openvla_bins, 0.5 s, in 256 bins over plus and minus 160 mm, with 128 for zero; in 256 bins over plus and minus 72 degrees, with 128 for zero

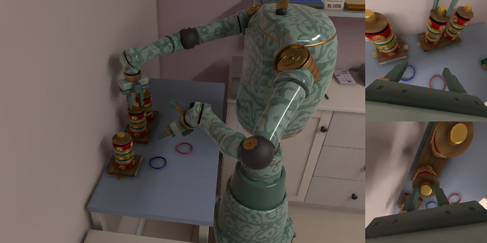R -198 -73 1356, 0 81 58, 85 -30 42, 38. L -54 35 1259, -56 29 78, 64 -44 63, 88. Base. Camera 896, 0 -81 -58

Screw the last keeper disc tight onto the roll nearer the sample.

128 128 128 128 195 176 51 128 128 128 128 128 128 205 128 128 128
